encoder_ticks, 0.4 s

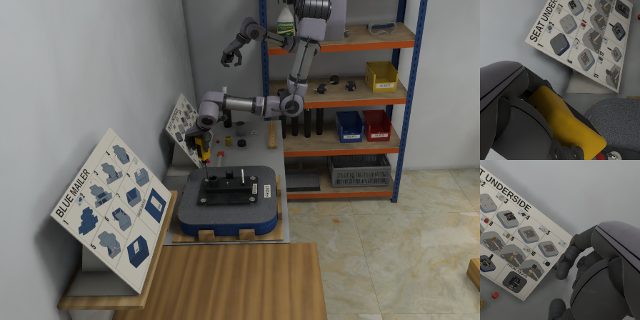R joints -14 25 134 16 -80 17, 390 -330 417, 0 0 -100, 100 1 0, 11, tips 15 28 108, 22 64 110, 5 43 74, -11 40 66, -27 38 59. L joints 9 4 91 32 -75 -49, 496 217 266, 1 0 -100, -67 75 -1, 35, tips 19 -22 124, 23 -74 126, 5 -72 125, -12 -66 122, -32 -67 109. Torso joints 727. Base. Camera 201 1747 1143, 8 -85 -52, -100 -5 -7
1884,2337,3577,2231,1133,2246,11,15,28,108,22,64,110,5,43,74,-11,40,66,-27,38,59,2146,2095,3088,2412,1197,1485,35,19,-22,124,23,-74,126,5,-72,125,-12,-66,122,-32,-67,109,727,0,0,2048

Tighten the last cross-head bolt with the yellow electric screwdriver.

1884,2337,3578,2231,1132,2246,11,15,28,108,23,64,110,5,43,74,-11,40,66,-27,38,59,2146,2096,3091,2413,1195,1486,20,18,-61,109,21,-47,116,5,-58,119,-13,-65,122,-33,-67,109,727,0,0,2048
